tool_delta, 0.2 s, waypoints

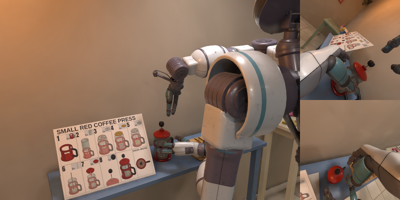R 89 436 1207, -17 98 -14, 26 18 95, 43, tips 21 26 153, 34 90 155, 9 90 155. L 76 585 1164, -55 13 82, 83 -2 56, 113, tips 22 8 153, 30 -124 155, 6 -125 155. Base. Camera 699, -1 29 96, 100 3 0

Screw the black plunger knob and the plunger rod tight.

R476503490489504486505t501496500i500504500m500504500 L503500458500500500499t500500500i500500500m500501500 B500500500
